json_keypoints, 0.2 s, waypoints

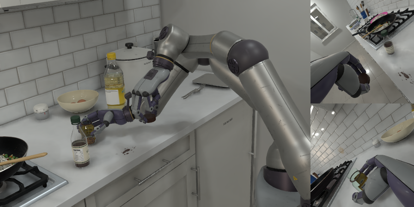R 725 -222 962, 58 75 -31, 79 -61 -1, 65, tips 17 11 137, 26 92 138, 6 92 138, -16 93 134. L 468 -69 1082, 0 -1 -100, -60 -80 1, 31, tips 16 -25 137, 24 -72 138, 6 -74 137, -11 -28 71. Camera 286 935 1505, 14 -92 -35, -99 -13 -7
{"right": {"points": [655.4, -311.6, 1000.0, 691.6, -195.5, 962.6, 758.6, -247.5, 962.1], "thumb": [16.7, 10.8, 136.9], "index": [26.2, 92.0, 137.8], "middle": [5.5, 92.3, 137.5], "ring": [-15.6, 93.2, 133.5]}, "left": {"points": [468.5, -67.9, 1202.2, 453.0, -89.5, 1082.4, 483.8, -48.5, 1082.0], "thumb": [16.5, -25.2, 136.7], "index": [24.3, -71.5, 137.7], "middle": [5.5, -74.2, 137.2], "ring": [-11.0, -27.5, 70.6]}}

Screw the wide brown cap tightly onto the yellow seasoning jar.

{"right": {"points": [654.2, -311.0, 1000.1, 691.6, -195.2, 962.4, 758.4, -248.2, 962.3], "thumb": [16.9, 10.7, 137.0], "index": [26.0, 92.2, 137.8], "middle": [5.5, 92.4, 137.5], "ring": [-16.0, 92.7, 133.5]}, "left": {"points": [452.0, -62.5, 1214.6, 444.2, -79.8, 1094.7, 457.9, -45.8, 1094.5], "thumb": [20.1, -58.8, 125.1], "index": [23.3, -53.8, 131.8], "middle": [5.5, -57.4, 130.3], "ring": [-10.9, -27.5, 70.5]}}
